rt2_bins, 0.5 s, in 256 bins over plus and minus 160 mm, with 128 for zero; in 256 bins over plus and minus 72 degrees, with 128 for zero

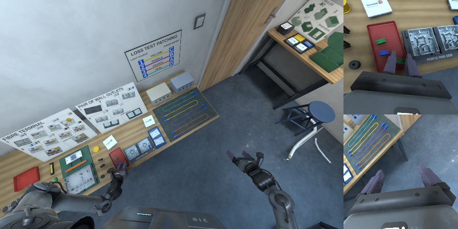R 290 -393 220, 63 12 -77, 3 -99 -14, 94. L 163 361 42, 65 18 -73, 26 -97 0, 26. Base. Camera 216 4 994, 36 3 -93, 8 -100 0

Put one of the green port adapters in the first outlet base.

0 128 128 128 128 128 128 0 175 74 146 126 136 64 216 128 128 128
